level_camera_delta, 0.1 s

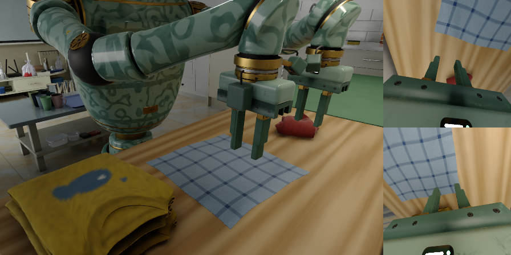R 97 197 393, -2 100 2, 66 2 -75, 34. L 266 198 542, -2 100 3, -65 -4 76, 34. Base. Camera 1083, 0 38 92, 100 -1 0

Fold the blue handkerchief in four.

R501500501500500500500 L501500501500500500500 B503468486
